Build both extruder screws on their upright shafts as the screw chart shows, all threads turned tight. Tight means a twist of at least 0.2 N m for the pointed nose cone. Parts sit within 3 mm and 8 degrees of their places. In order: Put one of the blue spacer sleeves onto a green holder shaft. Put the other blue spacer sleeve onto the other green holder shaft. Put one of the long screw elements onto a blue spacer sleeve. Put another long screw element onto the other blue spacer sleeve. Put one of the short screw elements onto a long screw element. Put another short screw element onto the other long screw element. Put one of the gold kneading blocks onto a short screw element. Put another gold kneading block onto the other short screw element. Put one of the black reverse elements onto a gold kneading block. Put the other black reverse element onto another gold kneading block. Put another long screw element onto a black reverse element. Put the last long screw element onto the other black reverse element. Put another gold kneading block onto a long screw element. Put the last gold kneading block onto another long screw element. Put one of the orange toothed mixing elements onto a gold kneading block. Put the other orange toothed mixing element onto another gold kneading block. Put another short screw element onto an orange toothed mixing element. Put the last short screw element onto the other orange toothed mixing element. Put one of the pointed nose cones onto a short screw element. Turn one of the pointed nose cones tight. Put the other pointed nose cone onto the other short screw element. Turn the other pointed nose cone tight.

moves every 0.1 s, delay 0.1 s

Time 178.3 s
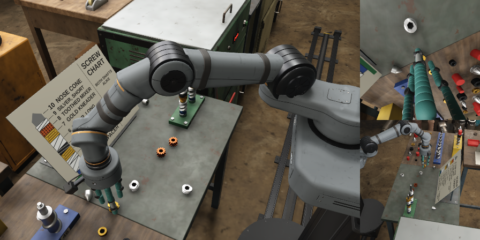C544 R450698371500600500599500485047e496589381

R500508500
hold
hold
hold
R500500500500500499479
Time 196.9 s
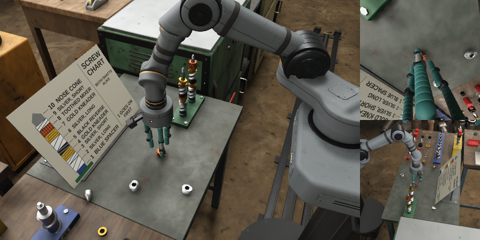C544 R483698424500600500596500471047e513575420

R501513499
R501508499
hold
R500500500500501500500
hold
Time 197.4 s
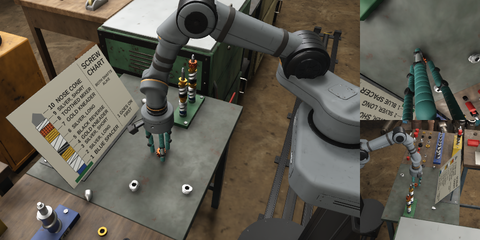C544 R484703423500600500596500471047e512578420

hold
R500500500500500500479
hold
hold
hold
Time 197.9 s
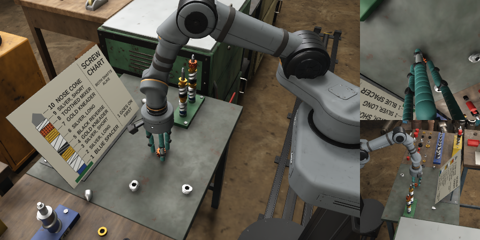C544 R484703423500600500595500470041e512578420

hold
hold
hold
hold
R500491500
R500479501
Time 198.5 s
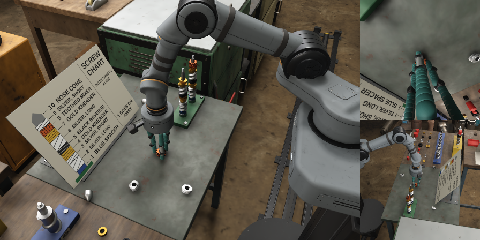C544 R484703423500600500595500470031e512578420

R502466504500501500500
R505458509499503500500
R509456519499505499500
R512458527500507499500
R513460531500509499500
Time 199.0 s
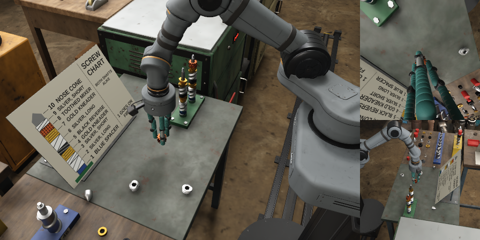C544 R486683429499600500594501465031e523560425

R514461533500510499500
R514462534500510499500
R515462534500509499500
R514461533500509500500
R514461533500510500500
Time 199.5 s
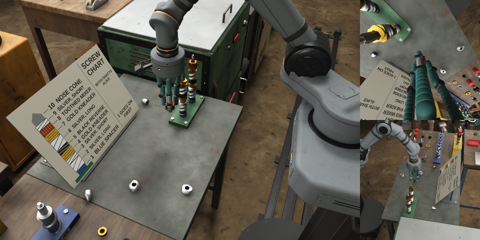C544 R494661447499600500586500449031e538549433

R514461534500510499500
R514462534500509499500
R513464532500509499500
R512469529500509499500
R509487522501506499500
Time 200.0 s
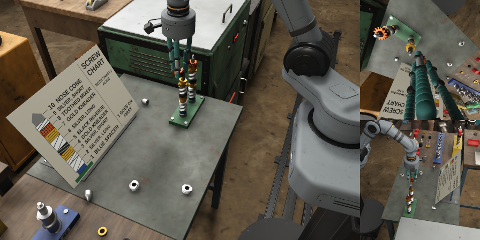C544 R502641464499600499576500435031e549544438

R505504513501503500500
R502508506
R500503501500501500500
R500500500
hold
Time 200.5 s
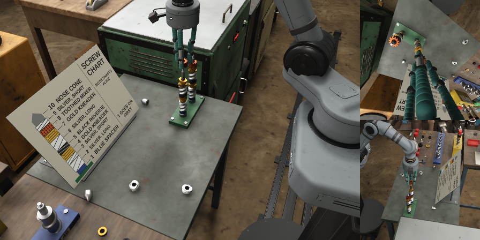C544 R504641469500600500573500431031e549544439

R500501500
R500505500
R500509500
R500512500
R500512500
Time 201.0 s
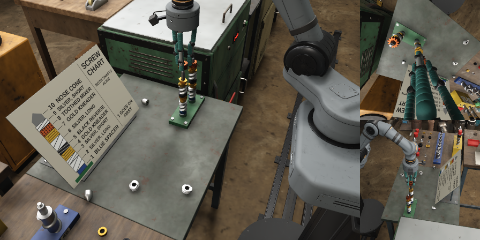C544 R504643469500600500573500431031e549545440

R500512499
R500512499
R500513500e499506504
R500514500
R500513500
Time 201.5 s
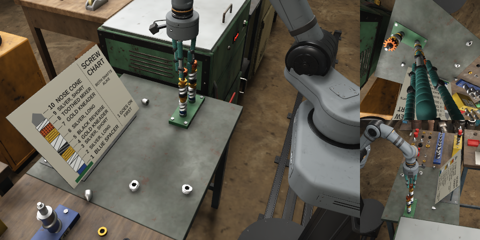C544 R504651469500600500573500431031e547548442

R500511500
R500507500
hold
hold
hold
R501500500500500500516
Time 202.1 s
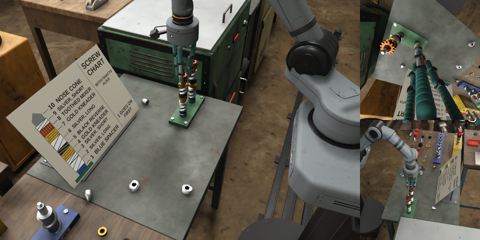C544 R504655469500600500573500431031e546549443

hold
R500500500
hold
hold
hold
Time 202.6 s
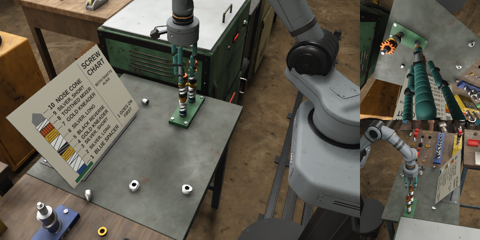C544 R504655469500600500573500431047e546549443

R500495500
R500486500
R500474499
R500462496500499500500
R500470484500497500500
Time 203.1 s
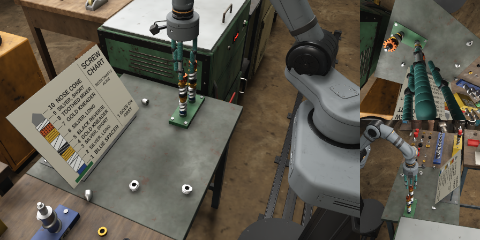C544 R504647469499600500573500431047e549545440

R501494468500495499500
R501515456500493499500
R500523453500492499500
R501525454500493500500
R502526455500493500500
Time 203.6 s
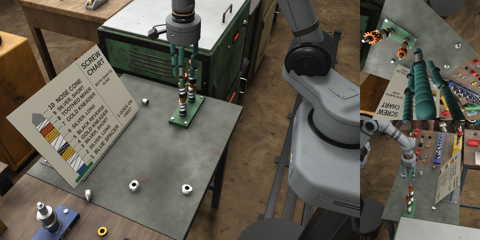C544 R504647452500600500579500439047e550542432

R502525455499493500500
R501525455499493500500
R501526455499493500500e486506482
R502526455500493500500e484510480
R502525455500493500500
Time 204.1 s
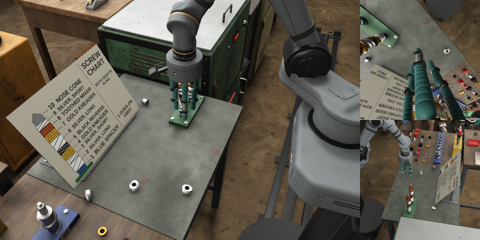C544 R505661427500600500587500450047e543543421

R501525455499493500500
R501526455499493500500
R501526455499492500500
R502526456499492500500
R501527457499493500500
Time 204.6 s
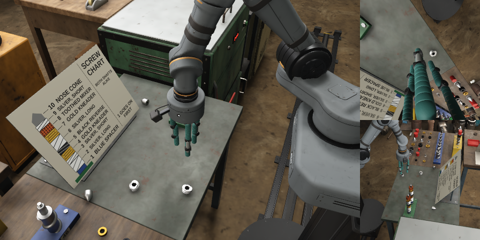C544 R505675403500600501593500462047e532549406

R501531464499495501500
R500537477500496501500
R500536489
R500528497
R500517500
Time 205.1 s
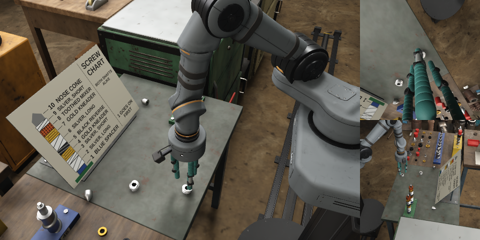C544 R506695387500600501596500471047e519565391

R501507500
hold
hold
hold
R500502499
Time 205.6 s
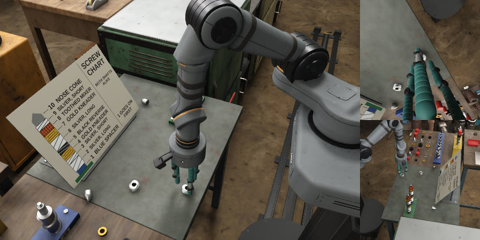C544 R506698386500600500596500471047e518567391

R500505497
R500508496e498508499
R500510498e499510500
R500511500
R500511501
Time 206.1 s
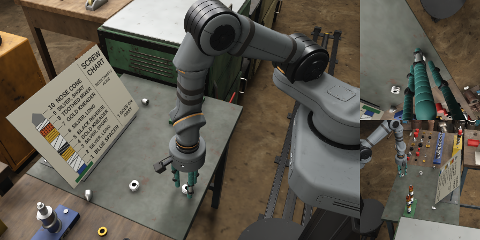C544 R506702385500600500596500471047e517571389

R500507500
hold
hold
hold
R500500500499500500479
hold
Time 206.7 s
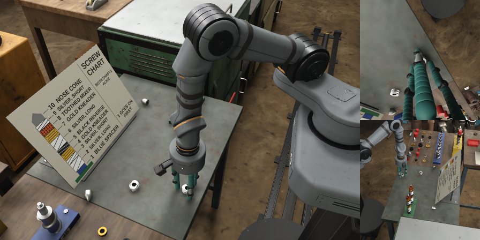C544 R506704385500600500596500471047e517573389

hold
hold
hold
hold
hold
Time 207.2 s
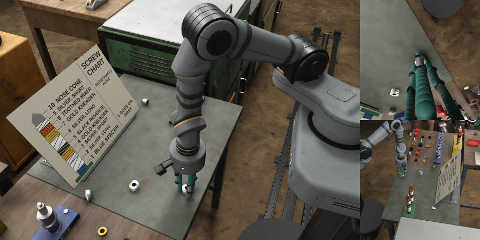C544 R506704385499600500596500471031e516572389

hold
R500490500
R500478501e513483508
R500466506500499499500e519471513
R501459514500498500500
R502460526500497500500
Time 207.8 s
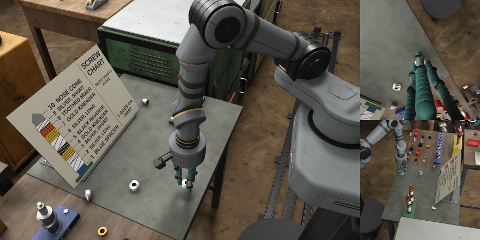C544 R506693387500600500596500472031e524561395

R503463536500495499500
R504466542500494499500
R503468544500494499500
R503469544501495499500
R503468544501495499500
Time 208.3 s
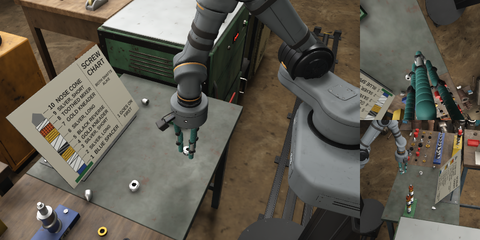C544 R507674408500600499598500481031e537548413

R503468544501494500500
R503468544500494500500
R503469544500494499500
R502469544501494499500
R502469544501494500500
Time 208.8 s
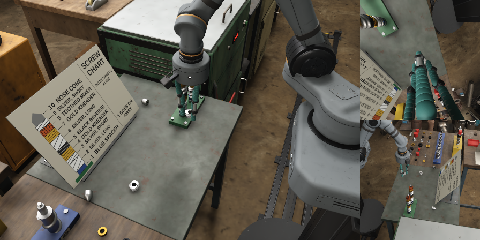C544 R509656431500600499600500491031e551541425

R503470545500494500500
R504472547500494500500
R503475549501494500500
R502478550501493500500
R503482551501493499500
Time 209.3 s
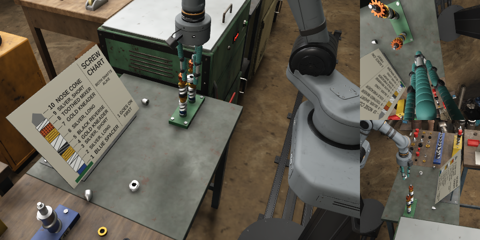C544 R511642453500600499600500502031e558540432

R503488553500493499500
R503494554500493500500
R503500552501493501500
R503506547501494501500
R502512531501496500500
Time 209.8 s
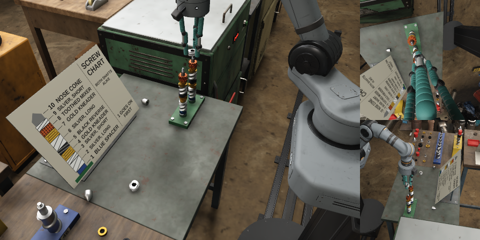C544 R513636481500600499599500515031e556546445

R501516515
R500511504
hold
hold
R500500500
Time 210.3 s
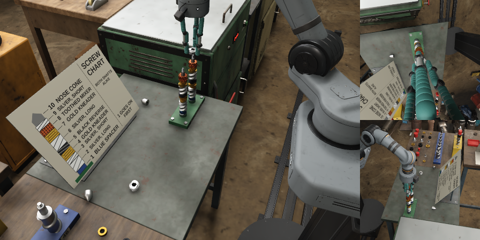C544 R514642490501600500598500518031e554550451

hold
R500504500
R500508499500501500500
R500511500
R500511500
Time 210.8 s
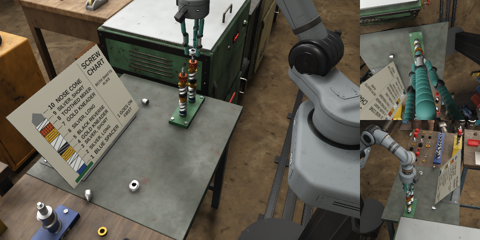C544 R514643489501600500598500518031e553550452

R500510500
R500510500
R500510500e502504504
R500509500
hold
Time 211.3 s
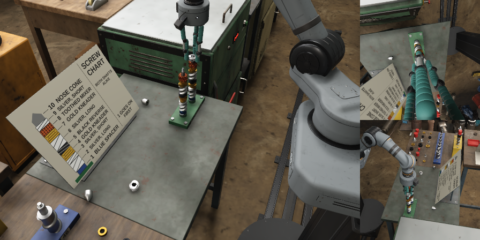C544 R513650489501600500598499517031e553553454

R500502500
hold
hold
R500500500500500500516
hold
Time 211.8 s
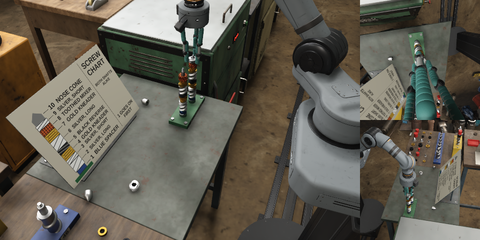C544 R514651490500600500598500517031e553553454

hold
hold
hold
hold
R500498500
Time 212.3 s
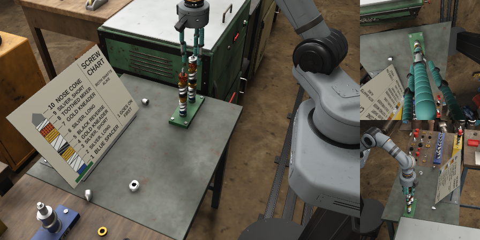C544 R514651490500600500598500517047e553553454

R500490500
R499480499
R496470492500501500500
R491467483500503500500
R484477469500505500500
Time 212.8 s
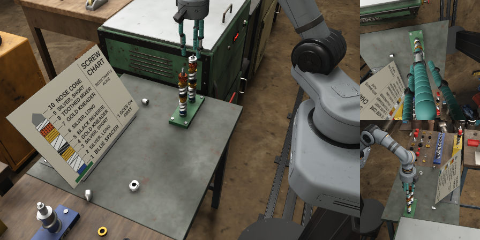C544 R512639486500600500599500515047e554548449

R478492457500506499500
R475502451500506499500
R475506452500506500500
R477511453500506500500
R478515455499506500500
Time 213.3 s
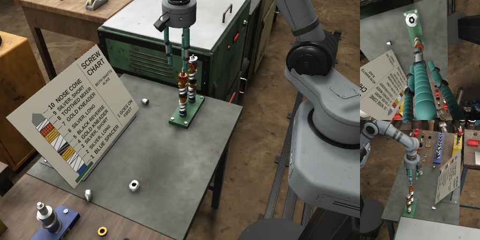C544 R499639462500600501600500504047e548545436

R478519455499506500500
R478522456500506500500
R479524457500506500500e480509483
R479526458500506500500
R480527460500505501500
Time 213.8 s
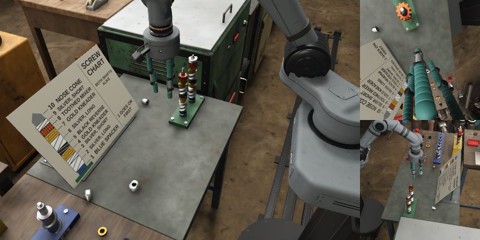C544 R487652438501600501600499492047e536548426

R479527459499505501500
R479527459499506501500
R480527459500506501500
R480527459500505501500
R479527459500505501500
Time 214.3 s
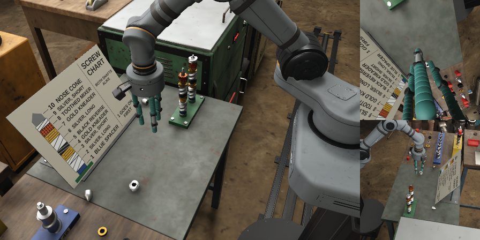C544 R476667416501600500598499482047e522556414

R479528460500505501500
R479528460500505501500
R480529460500505500500
R481530463500505501500
R486536472500504501500
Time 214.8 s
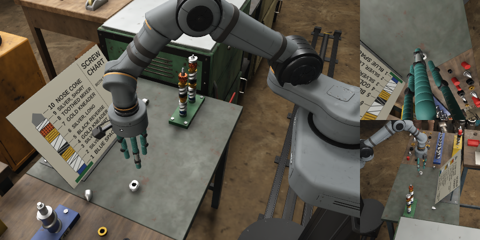C544 R465683394501600500596499473047e508569399

R492539484e486533489
R496534494499501501500e491528497
R499524500
R500512501
hold
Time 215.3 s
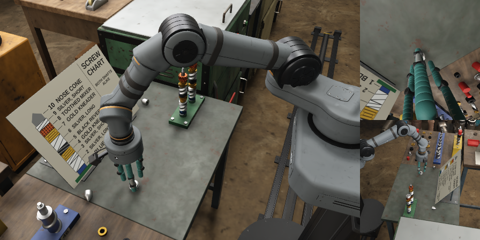C544 R463698389501600500595499470047e503581396

hold
hold
R501506501
R501512500
R501515500
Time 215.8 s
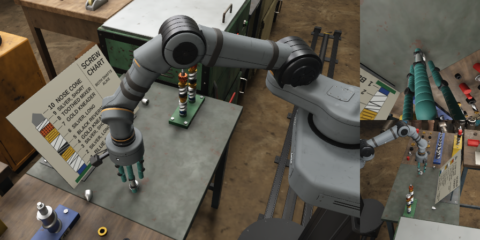C544 R463700390500600500596500470047e503582396

R501513500
R500508500
hold
hold
hold
R501500500500500500479
